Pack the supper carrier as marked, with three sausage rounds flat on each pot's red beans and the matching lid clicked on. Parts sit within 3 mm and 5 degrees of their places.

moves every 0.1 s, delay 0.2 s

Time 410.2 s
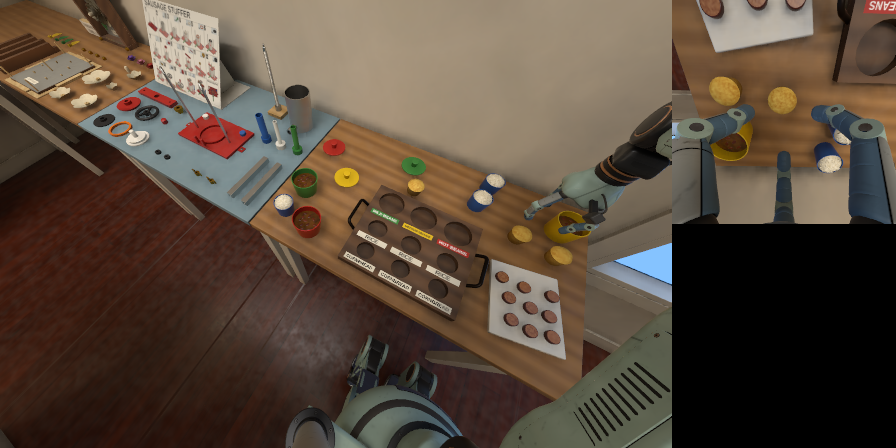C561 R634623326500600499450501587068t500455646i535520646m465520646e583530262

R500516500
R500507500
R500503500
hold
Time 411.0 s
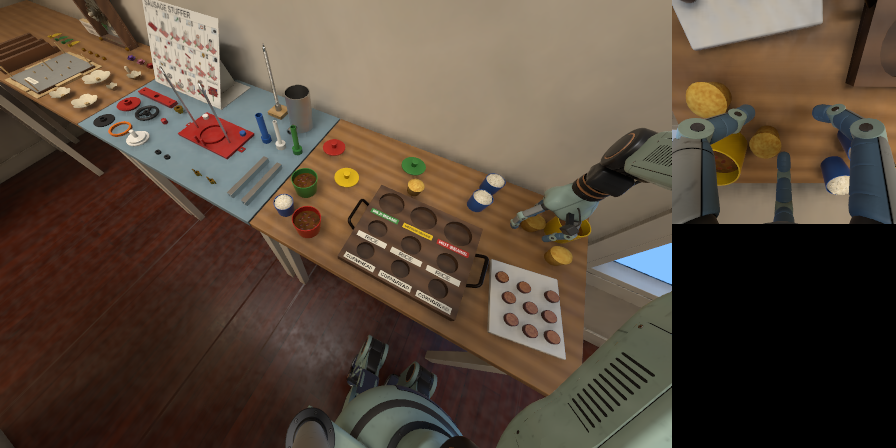C561 R634633326500600500451500587074t500455647i539522647m461522647e585534265

R523489515
R529495518
R526500516
R517501511500500499500
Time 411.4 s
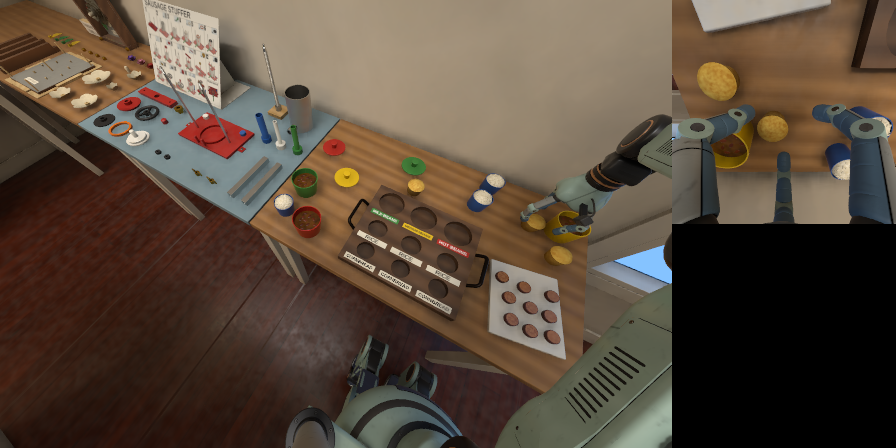C561 R642629331500600500451500587074t500455647i539522647m461522647e588538267

R508500505
hold
hold
hold
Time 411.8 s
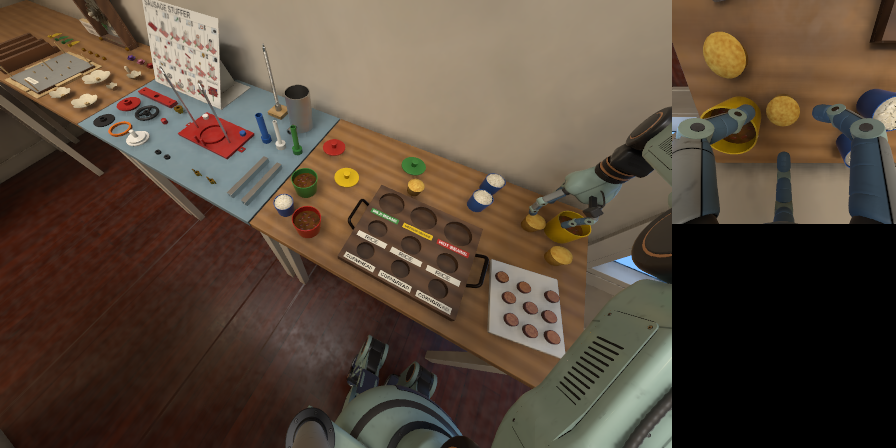C561 R648629335500600500451500587074t500455647i539522647m461522647e593547270

R501506500
R502512501
R502519501
R501523500
R500523500
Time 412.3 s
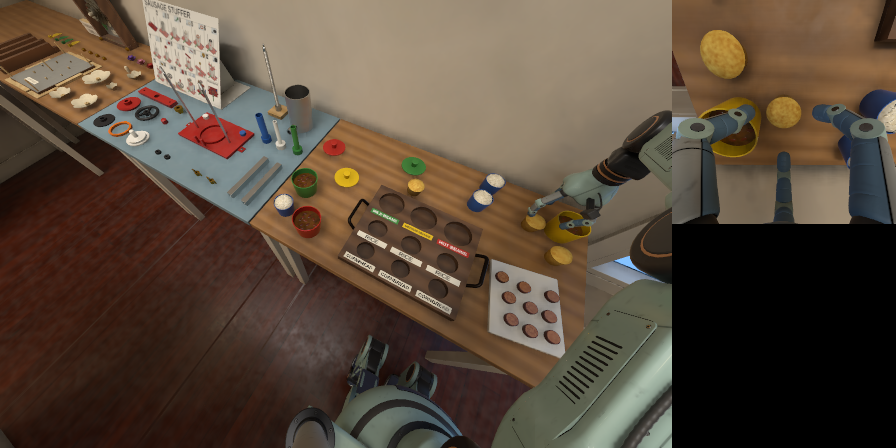C561 R648631335500600500451500587074t500455647i539522647m461522647e593548271

R500518500
R499513500
R499508500
R500504500
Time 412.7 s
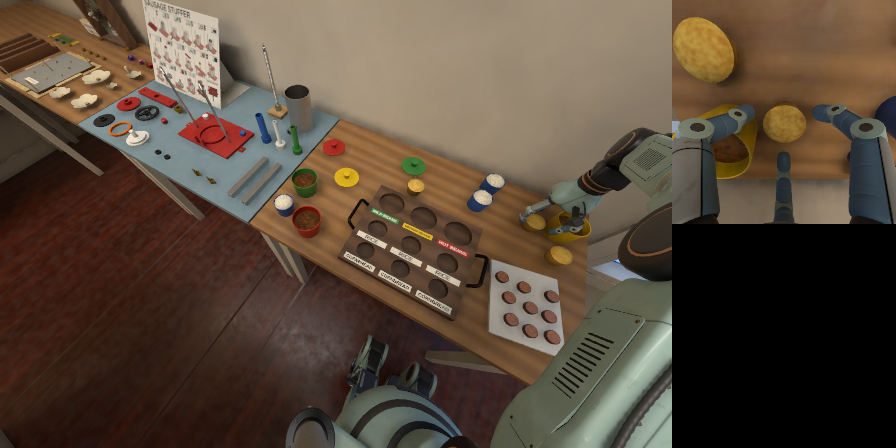C561 R649641335500600500451500587074t500455647i539522647m461522647e595551272

hold
hold
hold
Rt500512500i489494500m511494500
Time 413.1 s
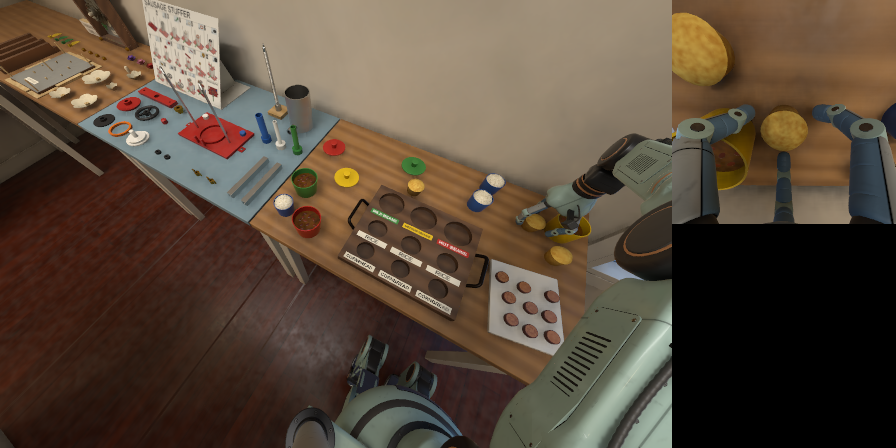C561 R648643335500600500451500587074t500455647i539522647m461522647e595552273

hold
Rt500512500i489494500m511494500
Rt500503499i496498499m504498499
Rt500506499i494496498m506496498
hold
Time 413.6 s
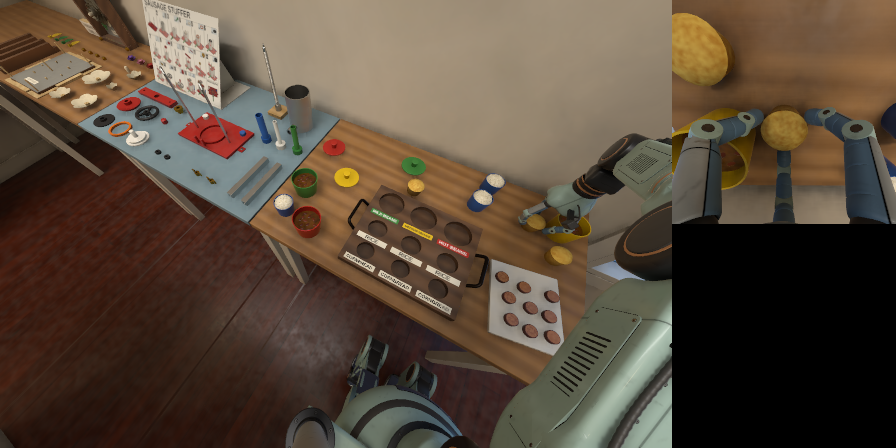C561 R648643335500600500451500587051t500466647i529517647m471517647e595552273

R500494500i494496499
R500485500m506497499
R498474499
R494464498i494497498
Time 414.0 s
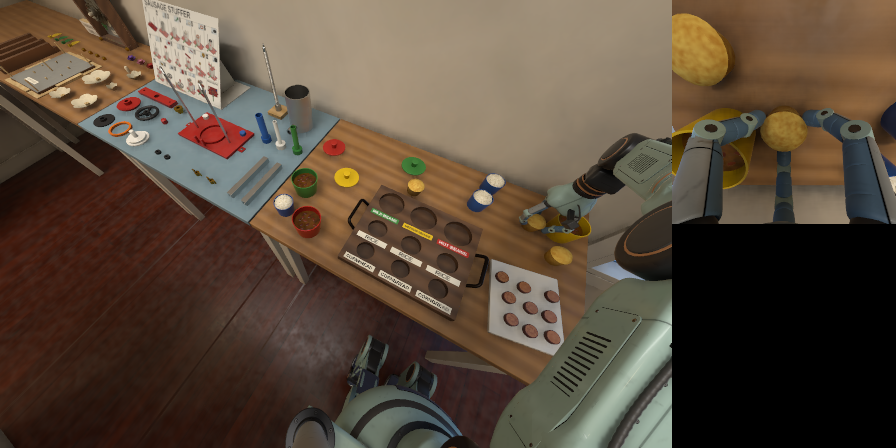C561 R648642335500600500451500587048t500468647i528516646m472516646e595552272

R483462495
R468470489
R457482486
R452489484
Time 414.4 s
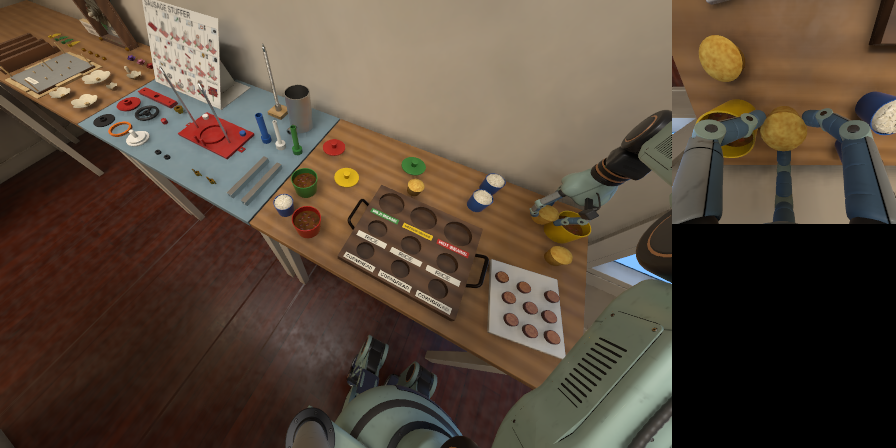C561 R645628334501600500451500587047t500468647i527516647m473516647e591543269

R451495483
R452498483
R452499484
R450500484
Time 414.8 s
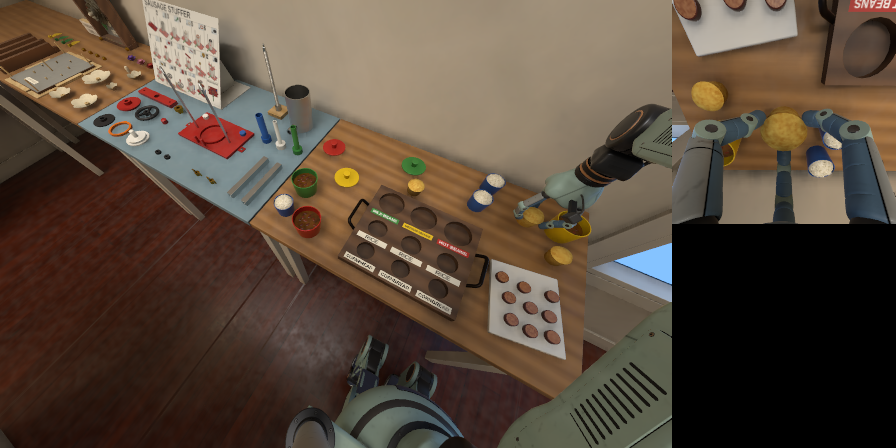C561 R625623327501600500451500587047t500468647i527516646m473516647e578527261

R450500483
R451500483
R451499484
R452499484t500504498i496496498
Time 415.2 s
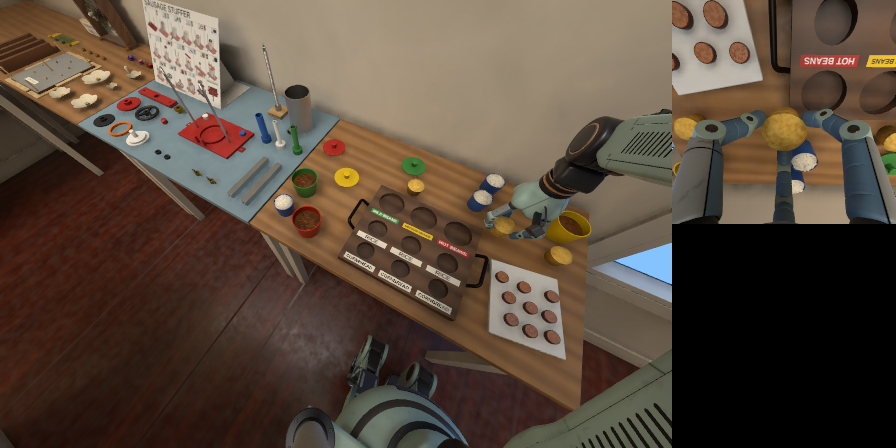C561 R604623320501600500451500587047t500468647i527516646m473516647e568517254

R451500484
R451500484
R451500483
R451500483
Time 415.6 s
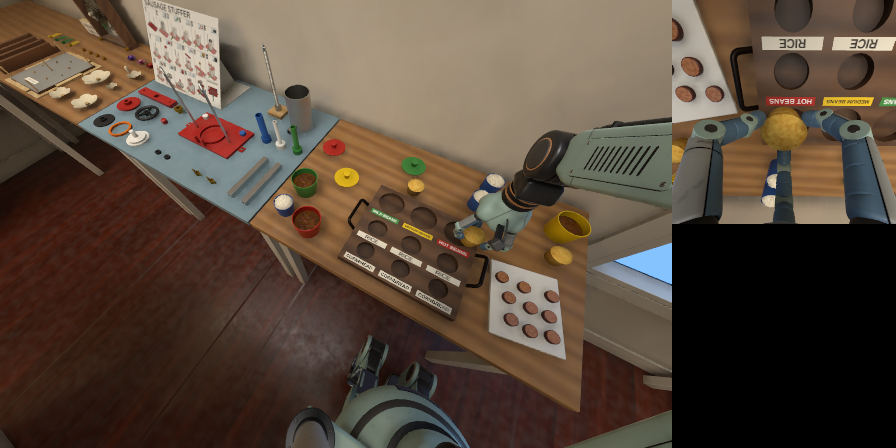C561 R582623313501600500451500587046t500469646i527515646m473515647e559511245

R451501484
R452504484
R456509485
R463515488
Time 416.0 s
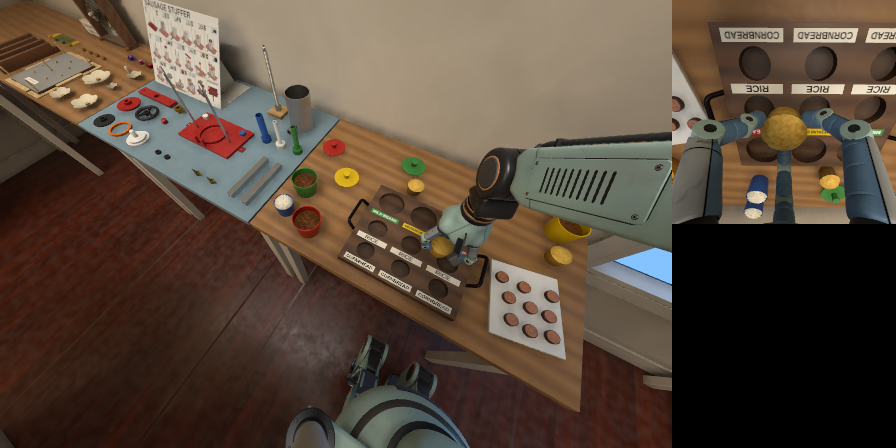C561 R561623306501600500451500587046t500469646i527515646m474515647e553507238

R474517492
R486516496
R495511498
hold
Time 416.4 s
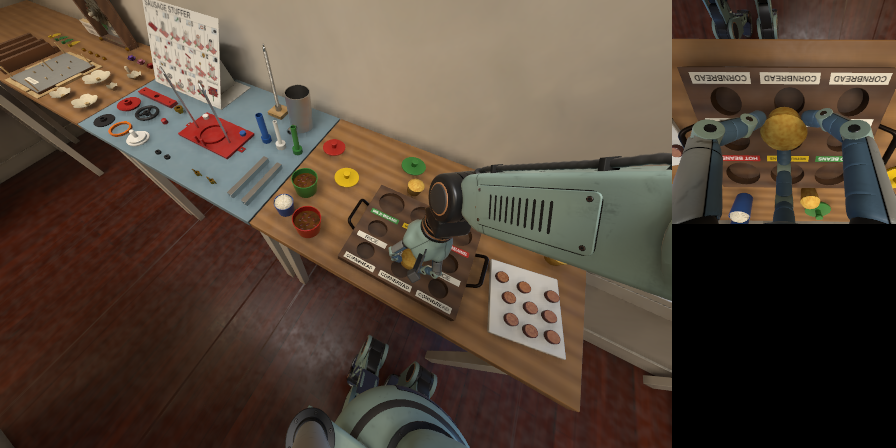C561 R545629301500600500451500587046t500469646i527515646m474515647e550507238

R500501500i495498499m504497498
hold
hold
R499507500
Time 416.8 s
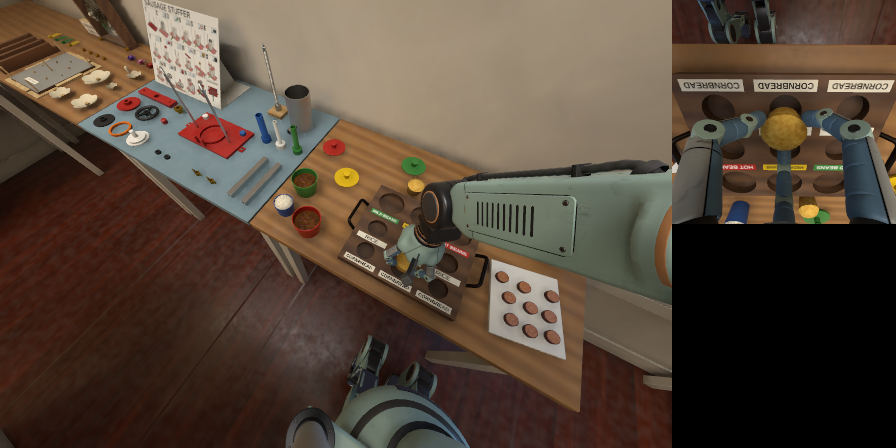C561 R543632300500600500451500587046t500469646i527515646m474515646e550507240

R498514499
R498518499
R499518500
R500513500
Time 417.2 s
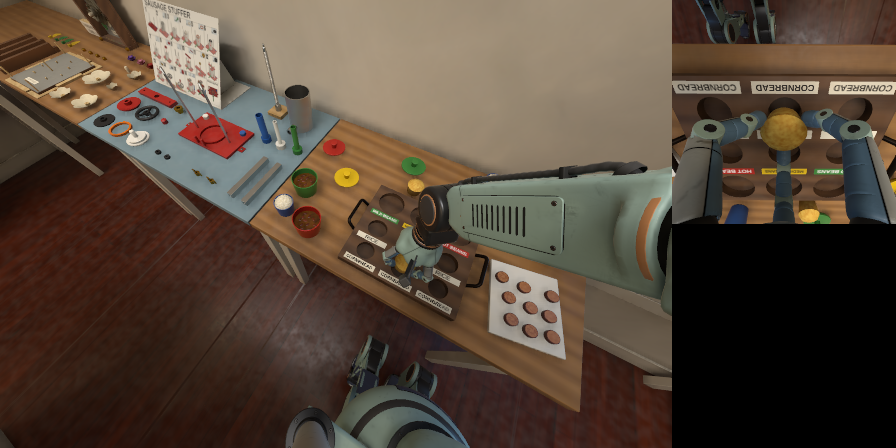C561 R543635300500600500451500587046t500469646i527516646m474515646e550508242

R500508500
hold
hold
Ri496496499m504498499
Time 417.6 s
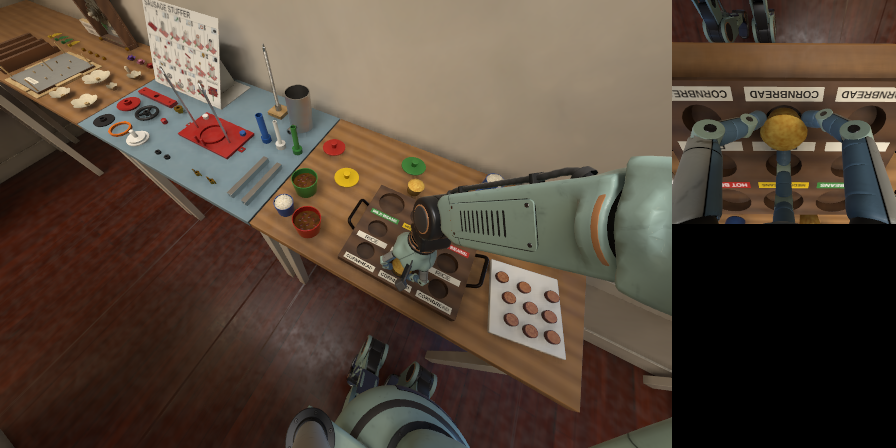C561 R543641300500600500451500587046t500469646i527516646m474515646e550510247

hold
Rt500503499i497497499m503499499
R500501500t500501500i499500500m501499500
Rt500499500i501501500m499500500
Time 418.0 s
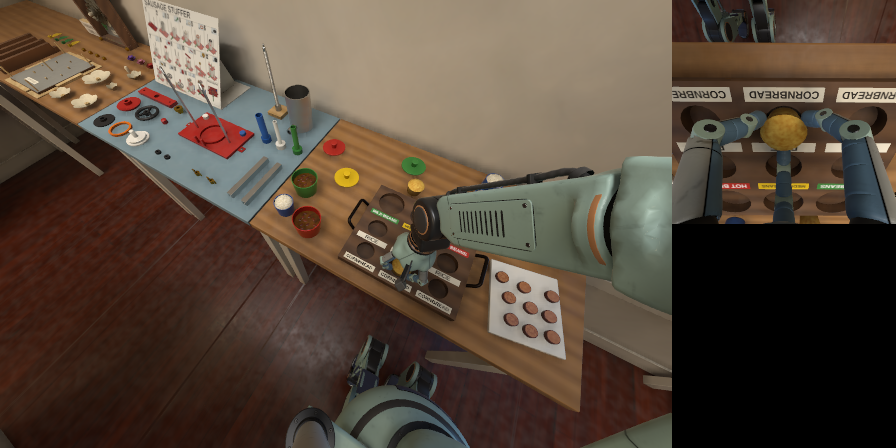C561 R543641300500600500451500587046t500469646i527515646m474515646e550510247

Rt500497500i502502500m497501500
Rt500495500i504503500m495503500
Rt500487500i510506500m489507500
R500499500t500490500
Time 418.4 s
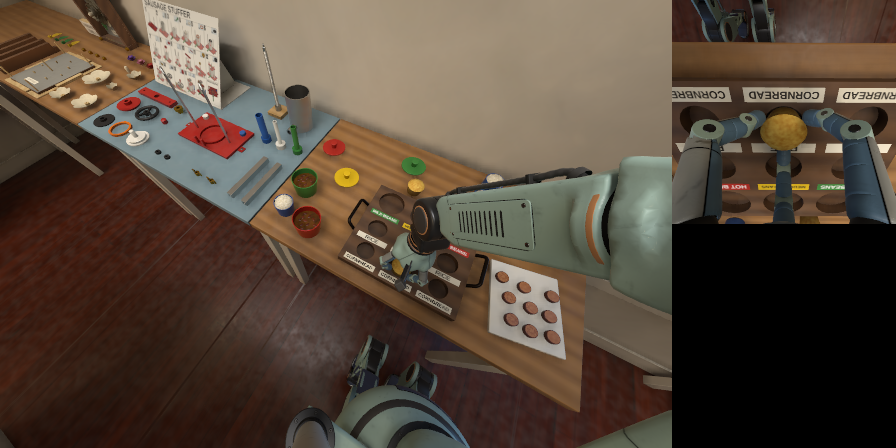C561 R543641300500600500451500587049t500467646i528516646m472515646e550510247

R500490500i507504500
R501481502
R503475511
R507474523
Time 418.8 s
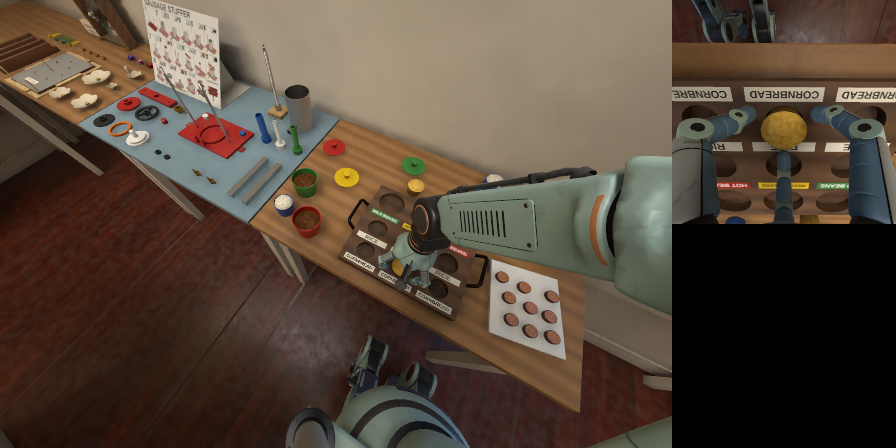C561 R543639300500600500451500587071t500456646i537522646m462522646e550510245

R511481536
R514491545
R515497549
R516499550
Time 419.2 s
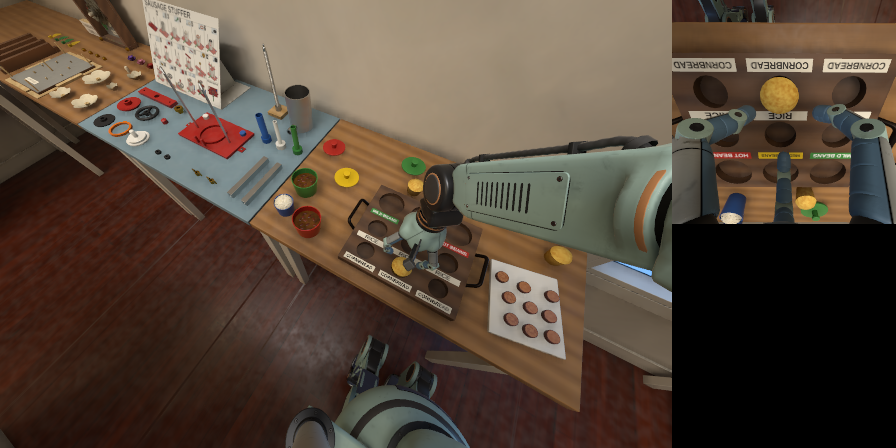C561 R546629310500600500451500587073t500456646i539522646m462522646e550509245

R516500549
R516501549
R516501550
R516501550
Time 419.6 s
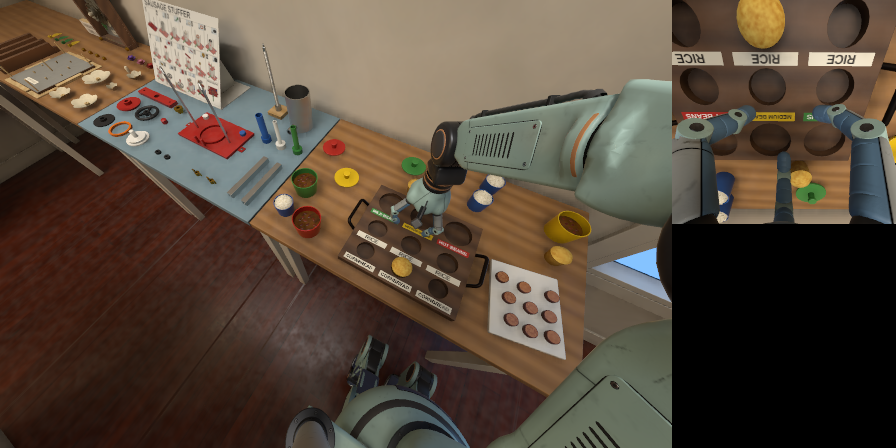C561 R553628331500600499451500587073t500456646i539523646m462522646e552517259

R516501550
R515502549
R514505544501501499500
R512507537
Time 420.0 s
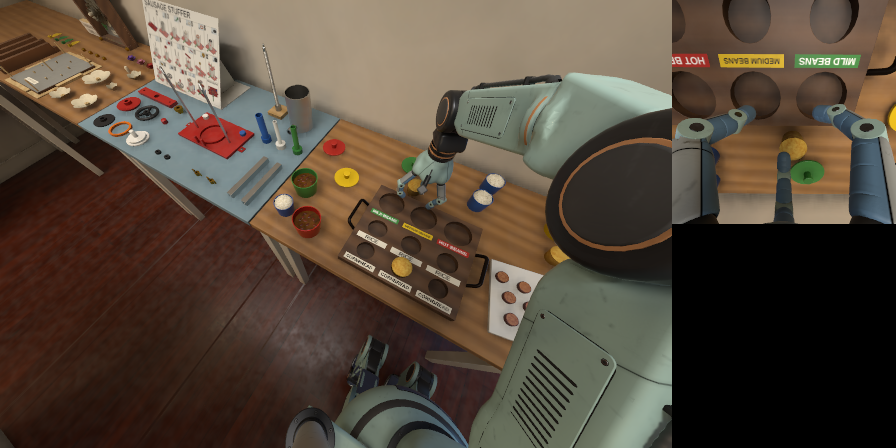C561 R560629352500600499451500587073t500456646i539523646m462522646e554530274

R508508525
R504508515
R502505506
hold
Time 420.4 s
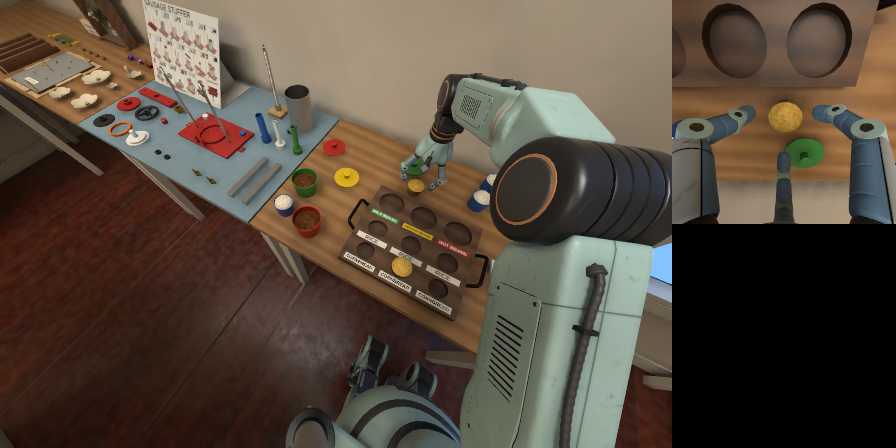C561 R565631368500600499452501588073t500456646i539523646m462522646e556544285

hold
hold
R500507499
R500515498
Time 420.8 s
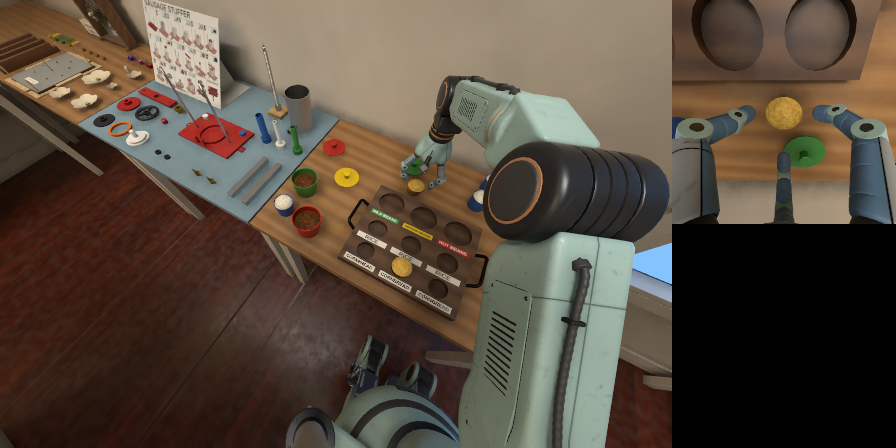C561 R565633370500600500452500588073t500456646i539523646m462522646e556546287

R500519499
R500520500
R500517500
R500510500
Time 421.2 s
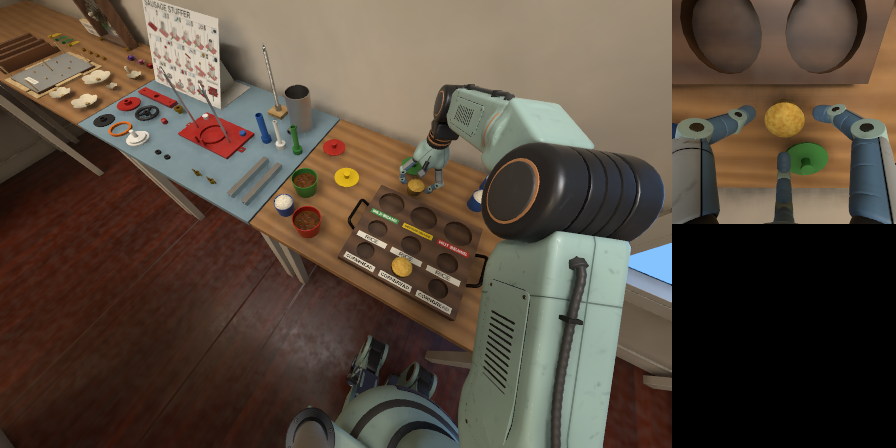C561 R565638369500600500452500588073t500456646i539523646m462522646e556547287

R500504500
hold
hold
hold
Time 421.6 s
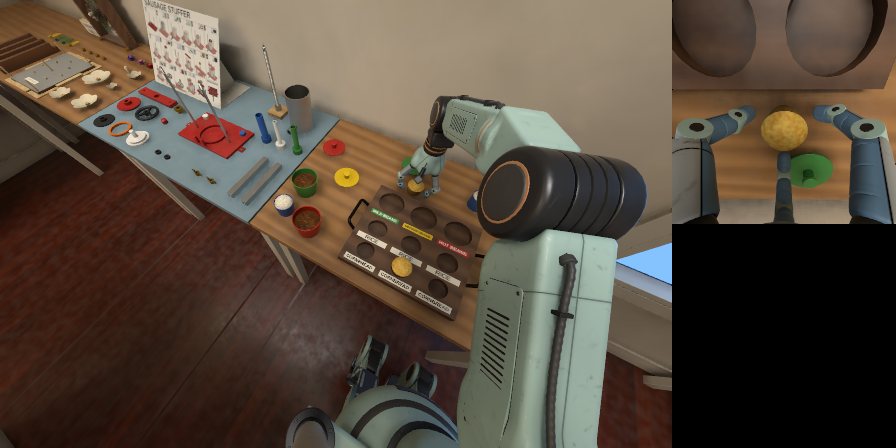C561 R565643369500600500452500588073t500456646i539523646m462522646e556549289

Rt500511500i490494500m510494500
hold
Rt500511500i490494500m510494500
Rt500501500i497498499m502499500
Rt500504499i495497498m505497498
hold
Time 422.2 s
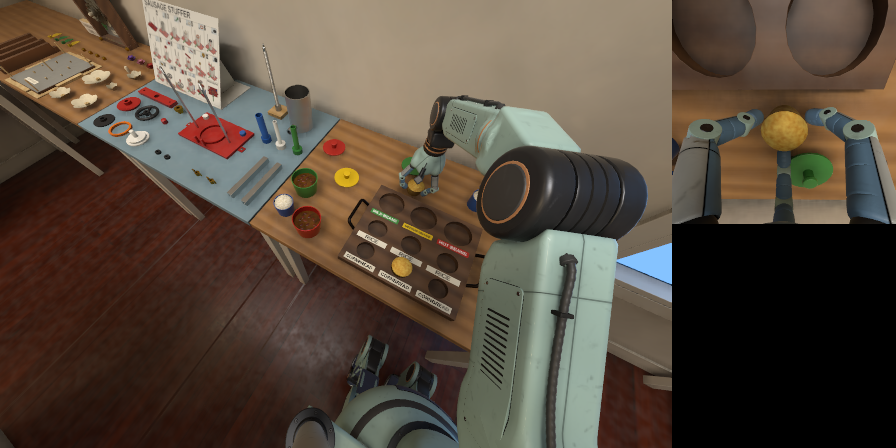C561 R565643369500600500452500588052t500466646i530517647m470517646e556549289

R500495500i495497499m505497499
R500486500
R496477495
R489472486
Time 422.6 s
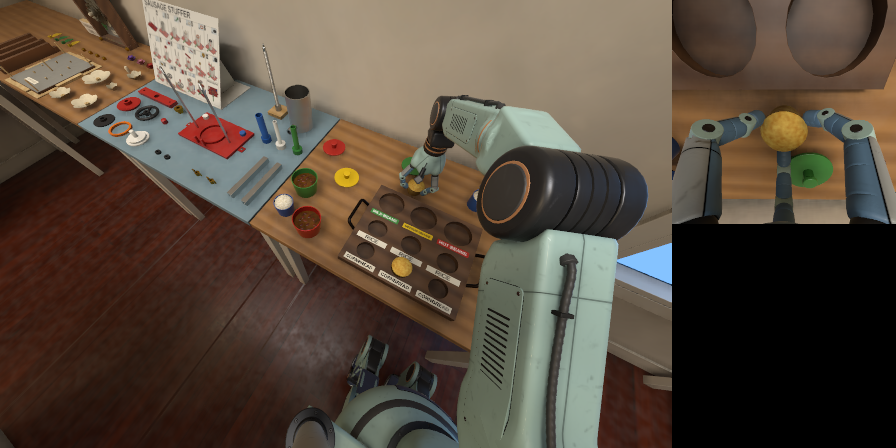C561 R565642369500600500452500588049t500467646i528516646m472516646e556549288

R480475475
R473484467
R470491463
R468496461
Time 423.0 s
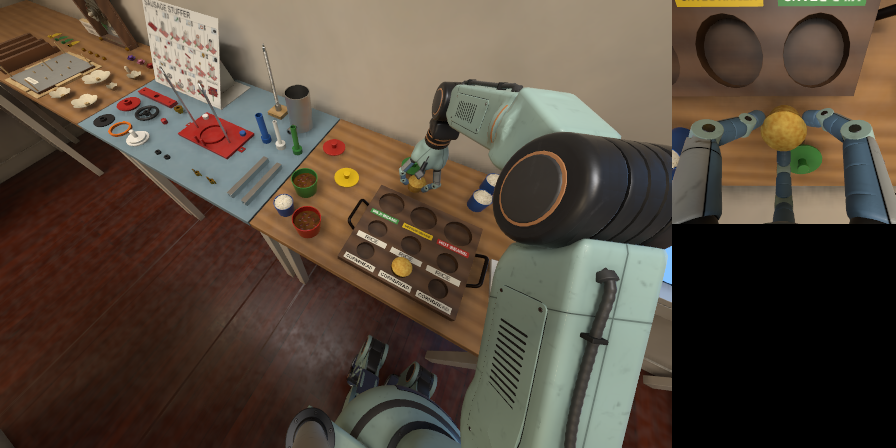C561 R561632363501600500452500588048t500467646i528516646m472516646e554539282

R468498461
R470499461499500501500
R470500461
R468500461
